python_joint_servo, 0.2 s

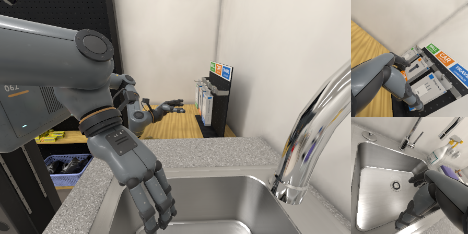R joints 110 89 -105 117 -108 75 -93, 521 -262 192, 0 0 -100, 82 -57 0, 96, tips 17 -13 122, 29 106 123, 6 107 125, -18 107 121. L joints 47 60 -82 115 -24 -111 -155, 586 255 179, 100 9 2, 9 -100 -1, 96, tips 17 10 123, 29 -103 124, 6 -104 125, -18 -104 121. Torso joints 596. Base. Camera 593 -466 440, -5 92 -40, 100 5 0
right.servo_j([1.927, 1.553, -1.826, 2.046, -1.877, 1.306, -1.618])
right.gripper.move(0.096)
right.move_thumb(0.017, -0.013, 0.122)
right.move_index(0.029, 0.106, 0.123)
right.move_middle(0.006, 0.107, 0.125)
right.move_ring(-0.018, 0.107, 0.121)
left.servo_j([0.827, 1.053, -1.436, 1.999, -0.411, -1.932, -2.705])
left.gripper.move(0.096)
left.move_thumb(0.017, 0.010, 0.123)
left.move_index(0.029, -0.103, 0.124)
left.move_middle(0.006, -0.104, 0.125)
left.move_ring(-0.018, -0.104, 0.121)
torso.move(0.596)
base.move(0.000, 0.000, 0.000)

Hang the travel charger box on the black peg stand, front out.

finish()
